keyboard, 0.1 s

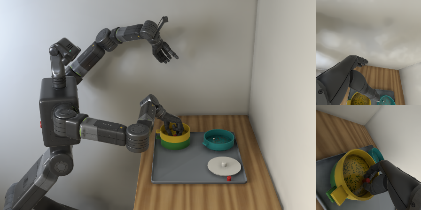R 54 986 1699, 13 98 -17, 95 -7 32, 11, tips 15 33 125, 24 59 125, 6 60 125, -10 42 60, -21 40 55. L 55 641 1886, 68 73 -5, 30 -34 -89, 96, tips 15 12 123, 21 -106 124, 4 -106 125, -13 -107 122, -28 -104 102. Base. Camera 1055, -1 43 90, 100 3 0

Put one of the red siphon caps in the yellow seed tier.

R> f1 x11
